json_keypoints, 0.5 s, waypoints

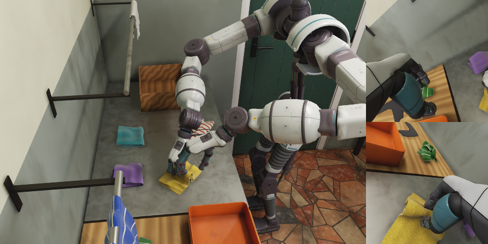R 594 331 855, 1 0 -100, 66 75 1, 7, tips 20 40 154, 29 67 155, 6 67 154. L 555 520 1072, 20 5 -98, -96 -19 -21, 50, tips 21 -23 153, 30 -93 155, 6 -93 155. Base. Camera 666 1351 1913, -7 -79 -60, -100 10 -1
{"right": {"points": [592.4, 331.6, 974.7, 585.1, 321.3, 854.6, 602.7, 341.3, 854.8], "thumb": [20.4, 40.5, 153.8], "index": [29.0, 67.4, 155.2], "middle": [5.9, 67.5, 154.4]}, "left": {"points": [530.5, 514.5, 1189.5, 521.2, 513.5, 1064.8, 588.6, 526.8, 1079.4], "thumb": [21.5, -22.6, 153.4], "index": [29.7, -93.5, 154.6], "middle": [5.9, -93.1, 154.6]}, "base": [0.0, 0.0, 0.000]}

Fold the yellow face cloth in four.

{"right": {"points": [592.8, 331.2, 1026.4, 587.8, 323.5, 906.4, 601.1, 338.4, 906.5], "thumb": [23.7, 67.9, 144.2], "index": [28.8, 50.3, 148.2], "middle": [6.4, 59.3, 150.2]}, "left": {"points": [530.6, 514.4, 1188.7, 521.0, 513.5, 1064.0, 588.6, 526.8, 1078.6], "thumb": [21.4, -22.0, 153.5], "index": [29.8, -93.2, 154.1], "middle": [5.9, -93.1, 154.0]}, "base": [0.1, 0.0, 0.000]}
